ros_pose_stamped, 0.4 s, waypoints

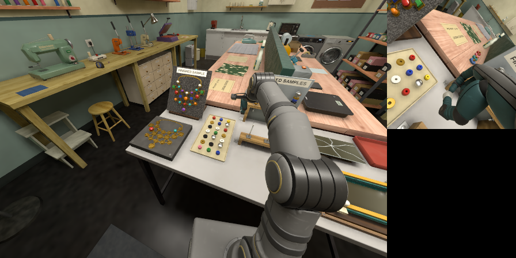R 586 12 166, 0 0 -100, 100 -8 0, 5, tips 15 25 90, 15 49 92, 6 37 55. Base. Head 8 42. Camera 40 171 528, 73 10 -68, 14 -99 0
pose: {position: {x: 0.5860, y: 0.0123, z: 0.1655}, orientation: {x: 0.733, y: 0.680, z: 0.000, w: 0.002}}
gripper: {position: 0.0051}
thumb: {thumb_x: 0.0149, thumb_y: 0.0253, thumb_z: 0.0905}
index: {index_x: 0.0153, index_y: 0.0491, index_z: 0.0919}
middle: {middle_x: 0.0056, middle_y: 0.0369, middle_z: 0.0546}
base: {forward: 0.0000, left: 0.0000, turn_left: 0.000}
head: {pan: 0.140, tilt: 0.731}

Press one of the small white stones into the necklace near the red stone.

pose: {position: {x: 0.5863, y: 0.0119, z: 0.1654}, orientation: {x: 0.733, y: 0.680, z: 0.001, w: 0.002}}
gripper: {position: 0.0000}
thumb: {thumb_x: 0.0149, thumb_y: 0.0284, thumb_z: 0.0891}
index: {index_x: 0.0162, index_y: 0.0443, index_z: 0.0895}
middle: {middle_x: 0.0056, middle_y: 0.0369, middle_z: 0.0545}
base: {forward: 0.0062, left: 0.1067, turn_left: 0.158}
